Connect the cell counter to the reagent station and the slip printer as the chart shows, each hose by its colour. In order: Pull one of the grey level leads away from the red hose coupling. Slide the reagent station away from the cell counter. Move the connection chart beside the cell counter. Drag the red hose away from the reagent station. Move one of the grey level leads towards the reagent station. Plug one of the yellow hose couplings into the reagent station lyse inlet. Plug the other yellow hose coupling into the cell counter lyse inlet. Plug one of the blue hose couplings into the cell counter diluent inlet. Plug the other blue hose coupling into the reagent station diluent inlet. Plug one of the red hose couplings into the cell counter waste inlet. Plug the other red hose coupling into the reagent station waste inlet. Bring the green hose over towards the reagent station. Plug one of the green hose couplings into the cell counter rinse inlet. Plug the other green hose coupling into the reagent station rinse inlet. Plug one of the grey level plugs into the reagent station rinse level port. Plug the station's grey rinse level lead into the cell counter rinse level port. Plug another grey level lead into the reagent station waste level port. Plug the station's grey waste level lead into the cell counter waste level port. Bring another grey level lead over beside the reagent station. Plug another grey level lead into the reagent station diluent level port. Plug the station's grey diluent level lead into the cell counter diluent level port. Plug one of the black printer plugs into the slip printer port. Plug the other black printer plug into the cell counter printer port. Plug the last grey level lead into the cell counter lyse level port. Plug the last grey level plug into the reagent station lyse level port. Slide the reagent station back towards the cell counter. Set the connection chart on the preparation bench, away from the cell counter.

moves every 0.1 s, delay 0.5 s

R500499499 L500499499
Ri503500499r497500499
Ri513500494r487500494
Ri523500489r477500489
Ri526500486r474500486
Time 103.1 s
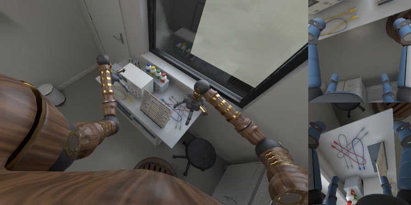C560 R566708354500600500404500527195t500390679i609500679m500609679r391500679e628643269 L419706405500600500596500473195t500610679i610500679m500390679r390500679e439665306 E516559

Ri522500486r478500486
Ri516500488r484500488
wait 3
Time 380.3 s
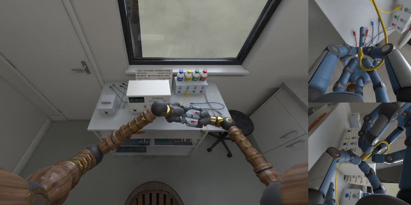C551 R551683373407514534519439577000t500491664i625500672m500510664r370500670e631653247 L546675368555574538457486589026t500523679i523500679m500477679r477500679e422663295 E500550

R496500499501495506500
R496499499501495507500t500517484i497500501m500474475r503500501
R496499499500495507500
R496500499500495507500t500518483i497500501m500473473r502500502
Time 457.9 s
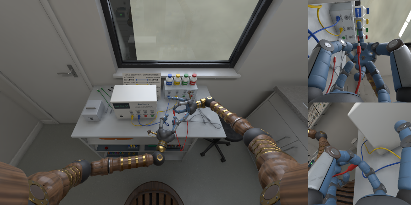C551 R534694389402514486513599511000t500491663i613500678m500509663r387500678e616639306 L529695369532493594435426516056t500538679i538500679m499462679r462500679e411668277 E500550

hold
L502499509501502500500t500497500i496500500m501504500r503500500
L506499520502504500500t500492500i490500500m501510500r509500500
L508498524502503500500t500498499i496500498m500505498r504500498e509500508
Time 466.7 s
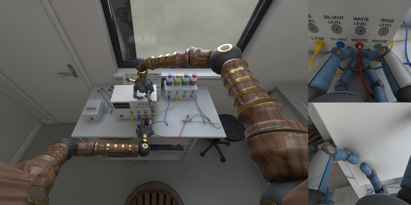C551 R481671402499600500589501546008t500486659i646500657m500514659r354500658e567564353 L483718382499533595566429525009t500516679i515500679m501487678r486500679e392650298 E500550

Rt500502502m500495499r508500505
R504512497t500499503m500499501r508500505
Rt500498504i492499506m500500502r508500505 L500499503
Rt500498505m500501503r508500505 L500499504
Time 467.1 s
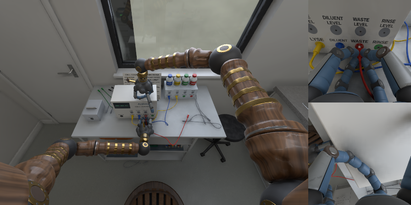C551 R481673403498600501589501546000t500492654i644501658m500507654r363500665e567564354 L483718383499533594566429525009t500515679i515500679m500487678r486500679e393650298 E500550

Rm500502504r509500505 L500499506
Rm500501503r507500504 L500499507
Ri492500506r505500502
Rt500497505m500502504r504500502
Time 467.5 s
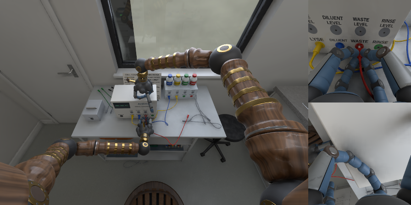C551 R481673403498600501589501546000t500492654i644500659m500506654r372500671e567564354 L483718383499533594566430525009t500515679i515500679m500487678r486500679e393650298 E500550

hold
Rt500496505m500503504r502500501
hold
Rt500496506m500503505
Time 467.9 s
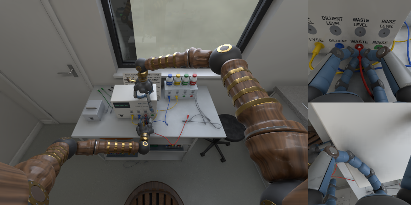C551 R481673403498600502589501546000t500492654i643500659m500507654r381500676e567564353 L483718385499533594566429525009t500515678i515499679m500487678r486500679e393649298 E500550

Rt500497505m500502504
Rt500498504m500500502 Lt500487492i480501488m500519489r520500488
Lt500477484i466501475m500532476r534500475
L502499499t500468475i454500460m500544461r546499460
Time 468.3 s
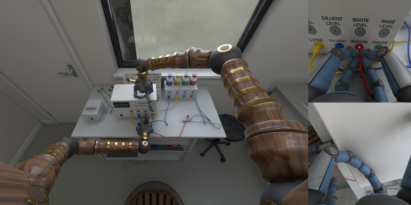C551 R481673403498600502589501546000t500492654i643500659m500507654r384500677e567564353 L483718385499533594566429525009t500515679i515499679m500487678r486500679e393649298 E500550

L502499502r546499460e501501499
Rm500499502 L501500505
L500500509
L500500511i455502461
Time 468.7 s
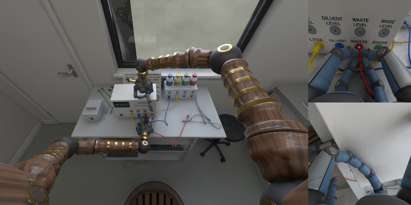C551 R481673403498600502589501546000t500492654i643500659m500507654r384500677e567564353 L483718385498533594566429525009t500515678i515500679m500487678r486501679e393649298 E500550

L500500509
L501500505
Rm500500503
hold
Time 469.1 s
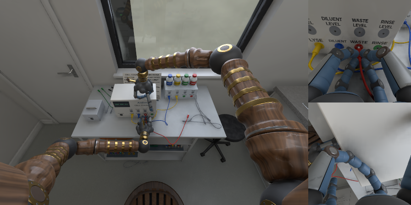C551 R481673403498600502589501546000t500492654i643500659m500507654r384500677e567564353 L483718387498533595566430525007t500514677i514498678m500487677r487500678e393649299 E500550

L501500502
L502500498
L502500495
L503500492
L503500490
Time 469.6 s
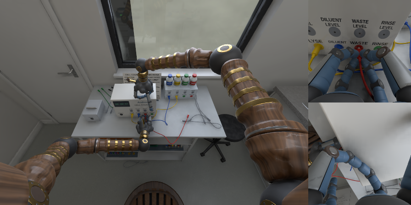C551 R481673404498600502589501546000t500492654i643500659m500507654r384500677e567564354 L483718389498533594566430526007t500514677i514498678m500487677r487500678e393649299 E500550

L503500489
hold
L501500498
Rt500498505
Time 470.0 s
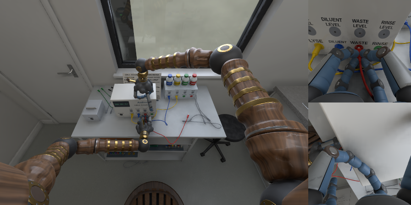C551 R481673403498600502589501546000t500492654i643500659m500507654r384500677e567564353 L482718387498532595566430525007t500514677i514498678m500488677r487500678e393649298 E500550

Rm500501503
R503511495 Lt500471479i457502465m500542465r543500464
R503502495t500497505 L501500498t500476484i463502473m500535473r537500472
R503492496m500501504 L501499496t500481488i470502480m500529480r530500479
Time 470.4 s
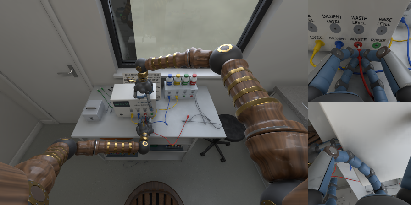C551 R481673403498600502589501546000t500492654i643500659m500507654r384500677e567564353 L483718384499533594566430525007t500514677i514498678m500487677r487500678e393649298 E500550

R501483503t500497504i492500506m500501503 L501499494t500484490i474501483m499524484r526500483
R499478511t500494504i503500498m500508505r470500480 L501499494t500486492i477501486m499521487r523500486
R498482519e483499501 Lt500487492i479501487m499519488r521500487
R497490525e478505501 L500499498t500488493i481501488m500518489r519499488
R496497528i505500496e474511501 Lt500489493i482501489m500517490r518499489
R496502527i504500497 Lt500489494i483501490m500516491r517499490
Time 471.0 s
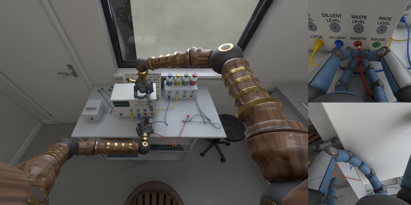C551 R482670402499600501589501546000t500490659i638500663m500509658r384500677e567562352 L483718383499533594566430525007t500515678i514499678m501487678r487500678e392649297 E500550

R497509519 Lm500515491
R499512511 Lt500490494i484501490r516499490
R501509503 Li484501491m499514492r516499491
Lt500490495
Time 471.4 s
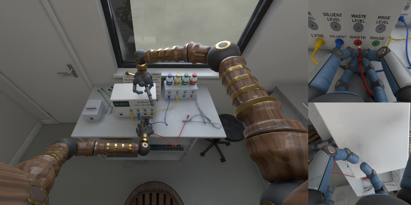C551 R480664412499600499589501546012t500484662i642500661m500516662r356500659e560563353 L483718382499533594566430525008t500515678i515499679m500487678r487501679e392650297 E500550

hold
hold
R500504499 L500499501499501504500r516499491
R500510499 L498497503498503507500
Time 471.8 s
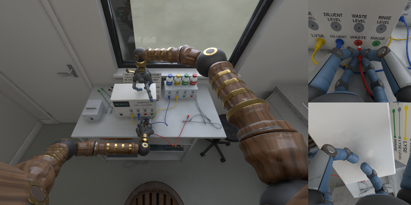C551 R479668419499600499589501546013t500484663i646500658m500516662r354500658e554569352 L483718382499533594566429525009t500515678i515499679m501487678r486501679e392650296 E500550

R501510498 L497496504498503508500
R502508498 L498497504498503508500
R502510498m500500502 L500498503498502505500
R502512498t500498503 L500499504
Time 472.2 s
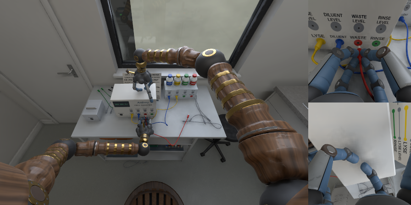C551 R479669420499600500589501546013t500484663i646500658m500516662r354500657e554569352 L483718382499533594567430525009t500515679i515499679m500487678r486501679e392649297 E500550

R502514498m499502504 L500502505
R502516498500499499500 L500503506e502503499
R502517499t500496505m499505506 L500502506
R503516499t500495506m500506507 L500501506
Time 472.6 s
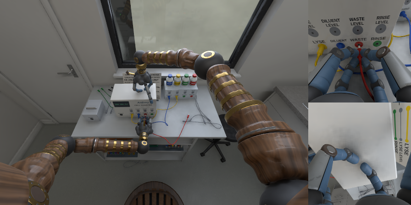C551 R478671420499600500589501546010t500485661i646500658m500515660r354500657e554571353 L482717384499536593575439524009t500515679i515499679m500487678r486501679e391646301 E500550

Rt500494508m500507509
Rm500509509
Rt500493509m500510510
Rm500511511
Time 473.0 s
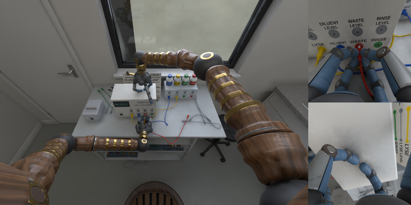C551 R478672421499600501588500547006t500487659i646500658m500512658r354500657e553572353 L482718387499536593576439525009t500515679i515499679m500487678r486501679e392646302 E500550

Rt500492510m500512512
Rt500491510m500513512 L500500505
Rt500490511m500515513 L500500507
Rm500516513 L500500508
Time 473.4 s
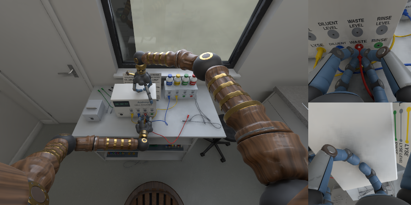C550 R478672421499600501588500547005t500487659i646500658m500512659r354500657e553572354 L482718388499536593576439524009t500515679i515499679m500487678r486501679e392646303 E500550

Rt500489511m500517513 L500500508
Rt500488512m500518513
Rt500487512m500519513
Rm500520514
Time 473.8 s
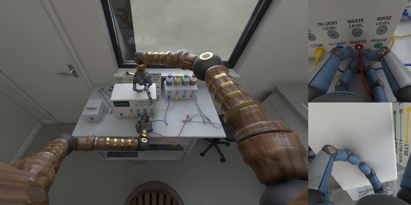C550 R478672421499600501588500547005t500487660i646500658m500511659r354500657e552572354 L482718389499536593576439525009t500515679i515499679m500487678r486501679e392646303 E500550

Rt500485513m500521514
Rm500522514
Rt500484514m500523515 L499500506
R501501501500500500500t500483513m500524514 L501501501
Rt500483513m500524514
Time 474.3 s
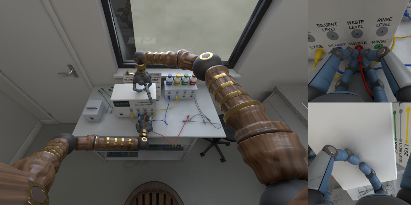C550 R478671422499600501588501547005t500487660i646500658m500512660r354500657e552572354 L482718390499536593576439525009t500515678i514499678m500487678r486500679e392646304 E500550

Rm501518510 L501500501
Rm502513507
Rt500492506m502511507
R501509497t500493505m502509506
R501510497t500494504m502507505
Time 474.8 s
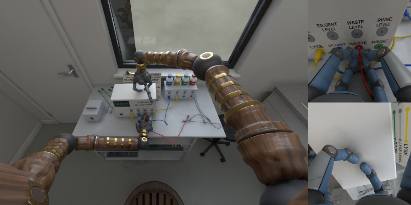C551 R478669422499600501588501547023t500480668i646500658m499522667r354500657e553571354 L482718389499536593576439525009t500515678i515499678m500487678r486500679e392646303 E500550

R501514497t500494503m502506504 L500499503
R501518497499500500500t500496502m502504503 L499499504
R501521497t500497502m502503503 L499499505
R501524497t500499502m502501503
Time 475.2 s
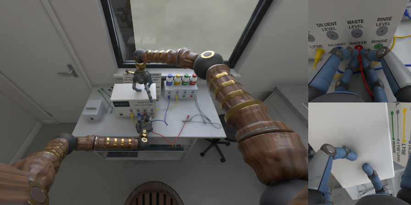C551 R478669421499600501588500547025t500479668i646500658m499524668r354500657e553570353 L482718388499536593576439525009t500515678i515499678m500487678r486500679e392646302 E500550

R502526497499500499500m502501504 L500500506
R503527498t500499503m502501505
R503527498m501502506
Rt500498505
Rt500498506m501505509
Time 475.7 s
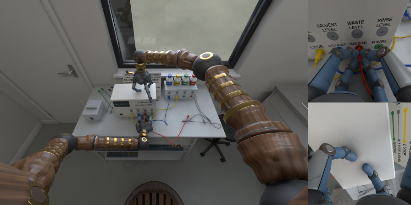C550 R477671422499600501588501547021t500480664i646500658m500521664r354500657e552572354 L482718389499536593576439525009t500515678i514499678m500487678r486500679e392646304 E500550

R504524498m500507510 L499500506500500500500
Rm500509511 Lt500485491i476502485m500523485r525500484
Rm500511512 L499500507t500474482i462502471m500537471r539500470
Rt500494508m499513512 L499500509500500500500t500468476i455502461m500545461r547500459
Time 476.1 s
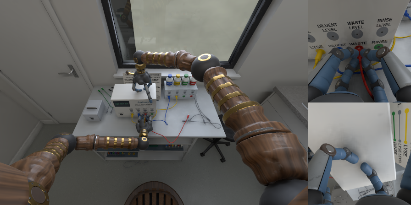C550 R477671423499600501589501547011t500484660i646500658m501514660r354500657e551573354 L482718390499536593576439525009t500515678i514498678m500487678r486500679e392646304 E500550

Rt500494509m499515513 L498500512i455502461
Rm499516514 L498500516
Rt500493509m499517514 L497501520r546500459
Rt500492509m499518514 L497501520m501545461
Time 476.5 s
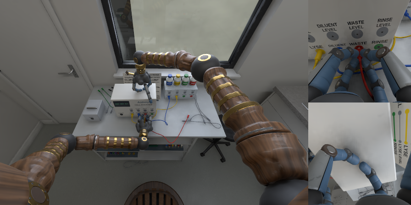C550 R477672423499600501588501547005t500486659i646500658m501511659r354500657e551573354 L482718390499537593576439525007t500514678i514498678m499487678r486500679e392646305 E500550

Rt500492509m498519514
Rt500491510m498521515
Rm498522515
Rt500490510m497523515 L498500516
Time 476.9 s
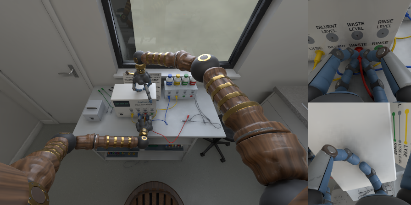C550 R477672423499600501588500547005t500486660i646500658m501511660r354500657e551574355 L482718392500537593575439524006t500513677i513496677m498487678r486500679e392645306 E500550

Rm497524516 L498500513
Rt500489511m497525516 L498500510
Rt500488511m497526517 L499500506
Rt500487511m497527517 L500500503
Rm496528517 L500500500
Rt500486511m496530517 L500500499
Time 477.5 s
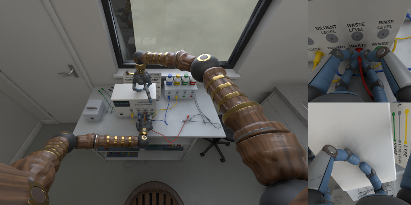C550 R477671423499600501588500547005t500487660i646500658m501512660r354500657e551574355 L482718392500537593576439524006t500513677i512496677m498486678r486500679e392645306 E500550

Rt500486512m496531518
Rm496532518 L501500499
Rt500485512m496533518
Rm496534518
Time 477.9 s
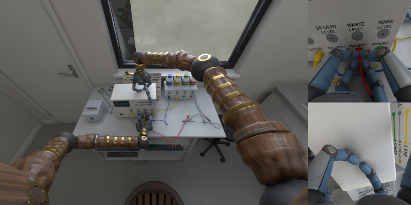C550 R477671422499600501588501547005t500486660i646500658m501511660r354500657e551573354 L482718391499536593576439524006t500513677i513497677m499487678r486500679e392645305 E500550

R505519498t500479513m495540518 Lt500472479i459503465m501542464r544500462
R505507498t500476512m495543517e499503500 Lt500488490i478503482m501523481r524500480
R507493497499498500500t500476512m496543516e504493502 Lt500512499i509503497m501492497r493500496
R514477495499493500500t500482508m498536512e515482502 Lt500524502i524503501m501476501r476500500
R525467494499488500500t500496501m500527507 L501498497t500525503i527502503m501472503r473499502
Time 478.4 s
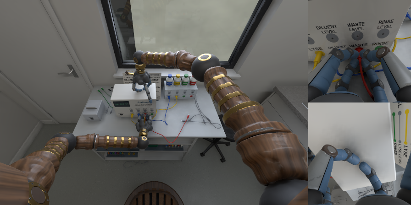C550 R477671422499600501588501547006t500486660i646500658m501512660r354500657e551573354 L482718391499536593576439524007t500513677i513497677m499487678r486500679e392645305 E500550

R535468492500484500500t500515491i498500501m503493496r502500502 L501496496t500517503m500471504r473499503
R541478490500482500500t500521488i493500506m504476491r505500505 L501496493t500505501i509500502m500477503r480500502
R541487491499481500500t500503493i501500499m503502504r499500500e536493497 L501496484i502500501m501481503r484500502
R538492493499481500500t500498498m501506507e532495496 L501493474t500498500i499500500m502484503r487501502
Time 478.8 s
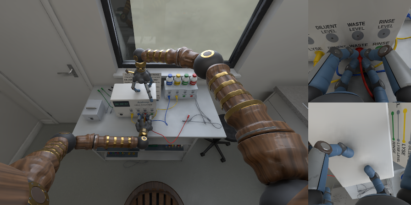C551 R480666420500600500586500551066t500462672i646500658m496548675r354500657e556567352 L482717389499537593575439525020t500523676i519499675m500483674r482501675e392645302 E500550

R536496493499482500500t500494501m500505507e530496495 L500488462t500499500r492501502
R535498492499482500500m500490494e528499495 L500482456m499491502r497501502
R534499490499482500500t500501500m500489492e527500494 L501474458m499502501r503501501e490501489
R533501489500482500500t500503500m500489489 L506469464m499510500r509500500
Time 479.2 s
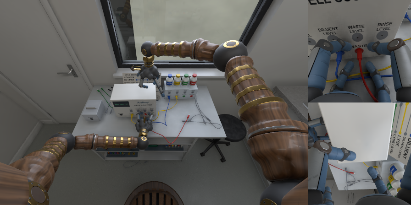C551 R495656417500600500570500572042t500478662i642500661m500540671r356500660e573560352 L481715387499537593576439524058t500539679i539500679m501461677r459499678e390644302 E500550

R532504489500482500500t500502500m500489490 L516467472500500498500m499512499r510500499
R531505490500481500500t500500499m500489493 L528468481500500495500
R529507489499481499500t500499500m500490496e521503493 L537472488500500490500e518514497
R528507488499482499500t500501500m500493498e520502492 L541476491499501487500r502500500e520517494
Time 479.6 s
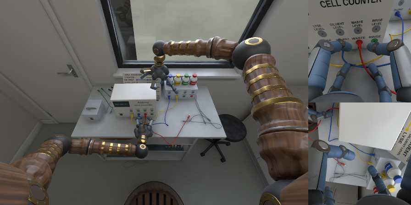C551 R511655414500600500547500588048t500473663i646500657m500541673r356500659e589557349 L482707370500537593575439524068t500538679i539500679m501450680r452500680e385644297 E500550

R527507488500482500500t500502500m500494499e522504491 L542479493499501485500
R527508487500482500500m500498500e521504491 L542480494499502483500r501500500
R526509487500482500500t500504498i498500502m500496498r500500499 L542480494499502484500
R526510487500482500500t500501500i501500500m500499500r498500498 L538482495499502487500
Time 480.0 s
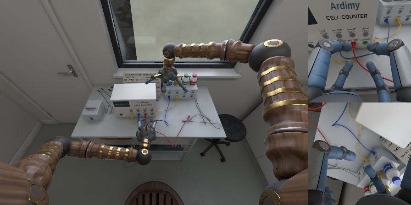C551 R524657410500600500519500598035t500474663i646500657m500529664r356500659e601557345 L493694361503538593570433525057t500538679i539500679m500461679r461500679e388647297 E500550

R526511487500482500500t500501500i500500501m500498499r498500498 L529487496499501490500
R525511486500482500500t500502499i496500504m500495498r499500499 L518492497500501494500
R523511486499482499500t500500501i499500500m500499500r497500497e515505491 L508496498
R523512486500481499500t500502499i499500501m500497498r498500498e516504490
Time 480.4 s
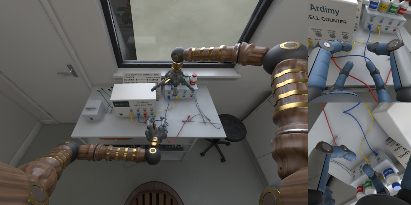C551 R536661405500600500491500600028t500476662i646500657m500524663r356500659e612557340 L511685359514538591553419526057t500538679i539500679m500462679r462500679e398655294 E500550

R523512485500481500500t500499501i504500497m500502502r495500496e517506489 Le498499498
R523513484500482500500e516507489
R523515485500482500500i503500497e515508489
R523515485500482500500
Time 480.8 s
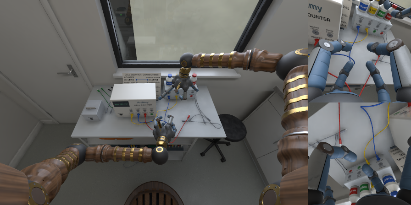C551 R547665400500600500463500593022t500479662i643500660m500520661r359500662e621559335 L521681358518538591546415526057t500538679i538500679m500462679r462500679e404658294 E500550

R523517483500482500500i502500498
R521519482500482500500
R517523480500482499500
R509527480500482499500e504512496
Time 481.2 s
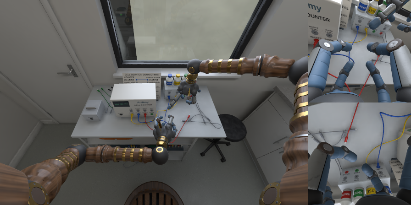C551 R556671395500600500441500581024t500478662i645500659m500522663r355500659e628561331 L521681358518537591546415526057t500538679i538500679m500462679r462500679e404658293 E500550

R495529483500482500500e496515503
R482532485500481500500e490520509 Le500499500
R474535487500482500500e483524514
R474534489500484500500e483524513
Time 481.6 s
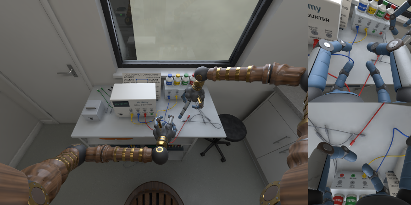C551 R567681387500600500419500558025t500478663i644500659m500522663r354500658e637565323 L520681358518537591546415526057t500538679i538500679m500462679r462500679e403658293 E500550

R484527494501490499500e485520510
R493521496500496499500e490516506
R499510498500499500500
hold
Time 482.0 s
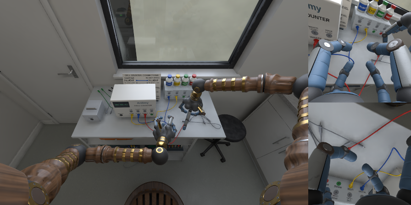C551 R563694381500600500407500536025t500478663i644500659m500522663r354500658e636571324 L520682358518538591546415526057t500538679i538500679m500462679r462500679e403657293 E500550

hold
hold
hold
hold
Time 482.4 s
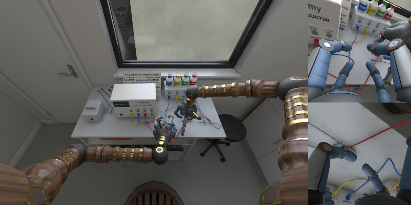C551 R558705379501600500403501523025t500478663i644500659m500522663r354500658e630580328 L521681358518537591546415526057t500538679i538500679m500462679r462500679e404658293 E500550

R497499500 L498499499
L497499499
hold
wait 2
R499499499 B504497500
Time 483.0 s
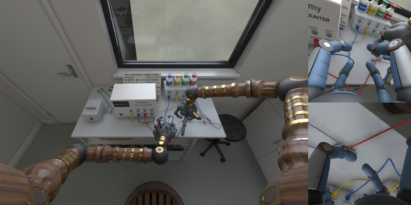C551 R558705379500600500403500523025t500478663i644500659m500522663r354500658e630580328 L521681358518537591546415526057t500538679i538500679m500462679r462500679e404658293 E500550

B513489500
B524480501
B532474501
B535472501
